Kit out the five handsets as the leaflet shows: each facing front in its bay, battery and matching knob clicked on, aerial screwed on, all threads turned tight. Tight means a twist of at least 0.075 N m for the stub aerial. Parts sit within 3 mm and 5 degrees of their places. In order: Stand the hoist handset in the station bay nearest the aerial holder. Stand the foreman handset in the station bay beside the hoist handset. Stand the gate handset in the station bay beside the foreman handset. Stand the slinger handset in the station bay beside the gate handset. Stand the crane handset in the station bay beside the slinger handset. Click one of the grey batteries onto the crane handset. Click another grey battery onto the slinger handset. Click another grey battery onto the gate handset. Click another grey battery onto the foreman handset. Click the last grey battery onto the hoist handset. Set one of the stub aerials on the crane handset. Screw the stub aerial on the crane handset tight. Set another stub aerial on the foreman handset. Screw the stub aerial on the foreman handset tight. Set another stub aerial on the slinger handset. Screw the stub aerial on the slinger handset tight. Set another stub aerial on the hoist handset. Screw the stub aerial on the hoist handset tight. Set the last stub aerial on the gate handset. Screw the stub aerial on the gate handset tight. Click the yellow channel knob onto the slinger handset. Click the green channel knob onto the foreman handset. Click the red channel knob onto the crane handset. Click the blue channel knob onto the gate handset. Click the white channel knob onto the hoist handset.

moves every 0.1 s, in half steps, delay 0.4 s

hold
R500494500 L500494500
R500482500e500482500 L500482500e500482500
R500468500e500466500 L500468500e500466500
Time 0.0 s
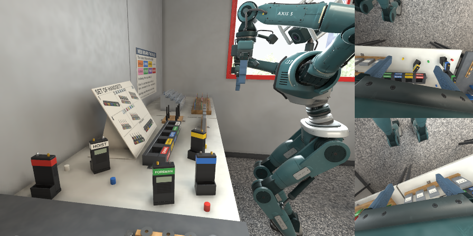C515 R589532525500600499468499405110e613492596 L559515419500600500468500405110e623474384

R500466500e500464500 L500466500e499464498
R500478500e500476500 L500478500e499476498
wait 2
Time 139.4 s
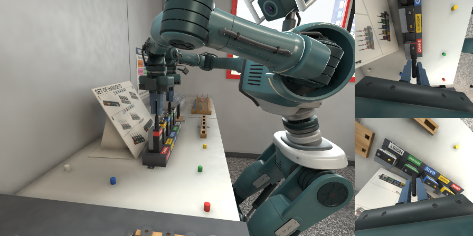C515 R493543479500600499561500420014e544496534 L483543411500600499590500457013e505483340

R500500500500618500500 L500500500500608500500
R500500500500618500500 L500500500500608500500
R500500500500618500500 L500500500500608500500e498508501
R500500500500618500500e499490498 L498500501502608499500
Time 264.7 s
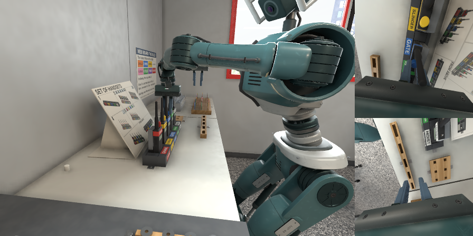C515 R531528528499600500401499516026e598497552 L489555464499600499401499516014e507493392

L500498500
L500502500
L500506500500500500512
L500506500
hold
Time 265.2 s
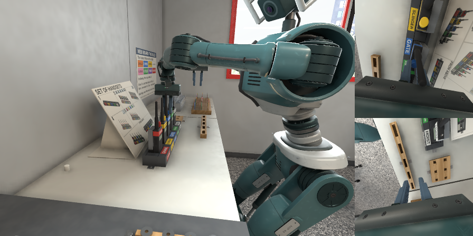C515 R530528528499600500401499516026e598497552 L489554464499600499401499516014e507493392

hold
L500494500
L500470500e503476501
L499440498
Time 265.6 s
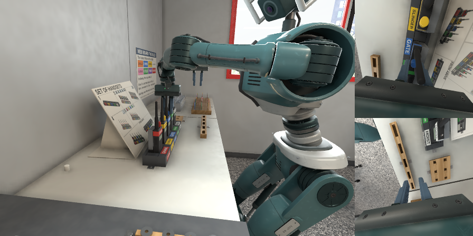C515 R531528528499600500401499516026e598497552 L489555464499600499401499516026e507493392

L498410496
L498390490
L500384471e506436475
L500392449
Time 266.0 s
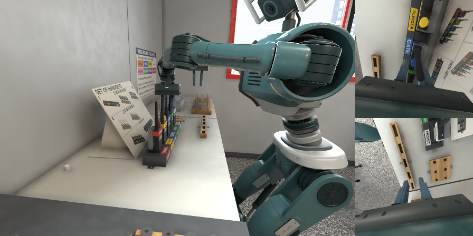C515 R530528528499600500401499516026e598497552 L489552464499600499401499516026e507491392

L500416420
L502442395
L501466380e488480380
L503486373e495490376
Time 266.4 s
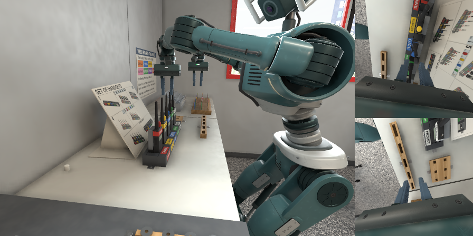C515 R531528528499600500401500516026e598497552 L489530461499600499401499516026e508480389

L504500372e503500375
L503506370
L503510370
L502516371
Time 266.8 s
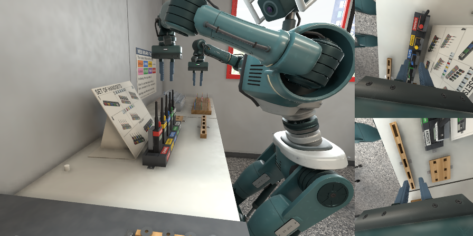C515 R531528528499600500401499516026e598497552 L490515440499600499401499516026e506472368

L502520371e541526384
L504522372e552522390
L504522372
L503522373
